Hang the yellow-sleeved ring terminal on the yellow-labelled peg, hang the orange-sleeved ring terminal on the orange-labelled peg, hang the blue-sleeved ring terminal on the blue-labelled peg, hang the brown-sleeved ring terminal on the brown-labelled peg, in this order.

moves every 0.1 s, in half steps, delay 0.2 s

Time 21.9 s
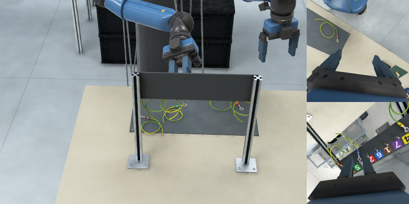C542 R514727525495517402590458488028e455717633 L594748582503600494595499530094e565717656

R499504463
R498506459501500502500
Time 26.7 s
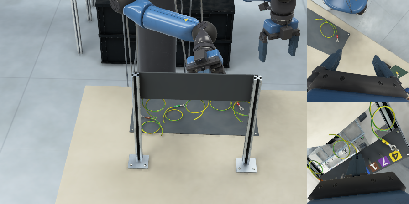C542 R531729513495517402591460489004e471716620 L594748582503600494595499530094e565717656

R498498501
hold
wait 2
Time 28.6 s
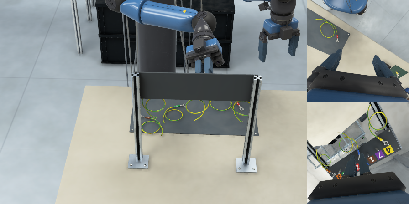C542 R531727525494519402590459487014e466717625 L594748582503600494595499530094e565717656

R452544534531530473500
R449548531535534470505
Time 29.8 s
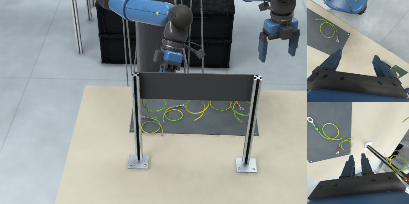C542 R501755546475585454525460412022e460717630 L594748582503600494595500530094e565717656

R465556528531530473500
R472554524526526477500
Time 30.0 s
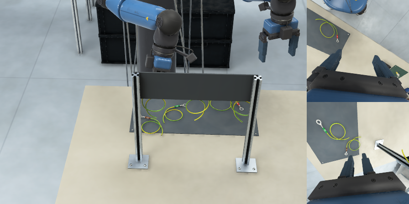C542 R495762551483595473504474404026e459717631 L594748582503600494595500530094e565717656

R481550519522520483500
R488540510513514488500
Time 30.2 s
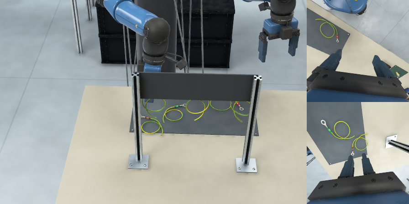C542 R492767553488598484494483402026e459717632 L594748582503600494595500530094e565717656

R495530504506508494500
R499518503503502497500
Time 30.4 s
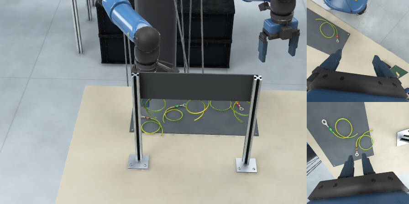C542 R489773556495600495484494402026e459717632 L594748582503600494595499530094e565717656

hold
hold
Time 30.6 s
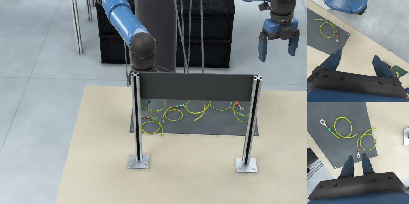C542 R488778556500600499479499402026e459717631 L594748582503600494595499530094e565717656

hold
R498512501501500502487
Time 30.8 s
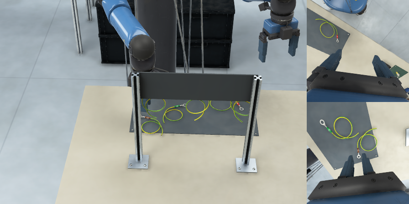C542 R488779557500600500479500402026e459717631 L594748582503600494595499530094e565717656

R498524501
R499534498
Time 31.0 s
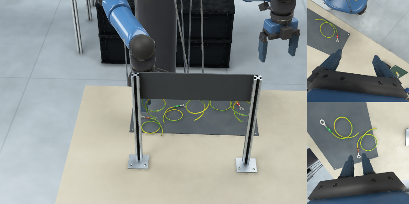C542 R488779557500600500479500402026e459717631 L594748582503600494595499530094e565717656

R499540498
R499534498
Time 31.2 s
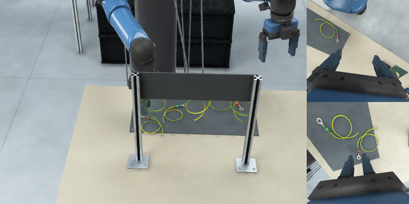C542 R487783557500600500479500402025e459717631 L594748582503600494595499530094e565717656

R500524500
R502514499
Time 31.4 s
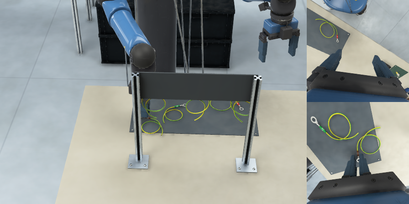C542 R487787556499600500479500402013e460717630 L594748582503600494595499530094e565717656

R504506499
R508502500
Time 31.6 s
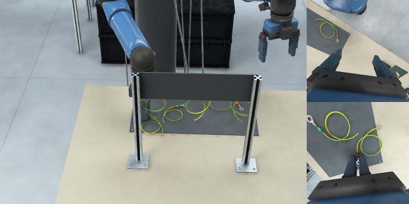C542 R487789556499600500479500402013e460717630 L594748582503600494595499530094e565717656

R510502499
hold
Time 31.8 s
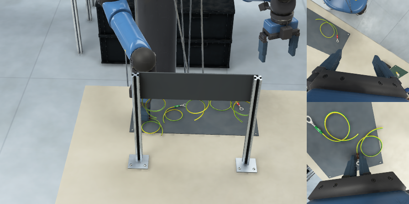C542 R488790556499600500479500402013e460717630 L594748582503600494595499530094e565717656

R504500499
R502500499500500500487
